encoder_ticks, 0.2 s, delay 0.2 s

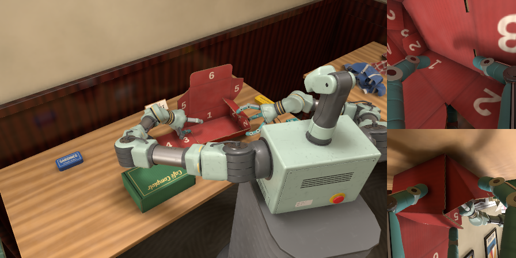R joints 61 38 -74 112 -118 44 107, 489 26 858, 23 81 -54, -71 52 48, 97, tips 0 -49 146, 53 21 146, -52 35 144. L joints 65 63 -80 90 -66 46 109, 557 255 831, 36 -73 -59, -32 49 -81, 69, tips 0 45 147, 39 -23 147, -32 -18 148. Torso joints 286. Base. Camera -541 458 1796, 73 -14 -67, -18 -98 0
2742,2477,1201,3324,700,2552,3265,97,0,-49,146,53,21,146,-52,35,144,2790,2761,1135,3077,1296,2576,3288,69,0,45,147,39,-23,147,-32,-18,148,286,0,0,2048

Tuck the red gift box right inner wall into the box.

2740,2472,1209,3264,819,2520,3154,95,0,-49,146,52,21,146,-51,35,144,2771,2754,1140,3068,1311,2570,3267,82,0,71,146,39,-23,147,-27,-16,148,286,0,0,2048
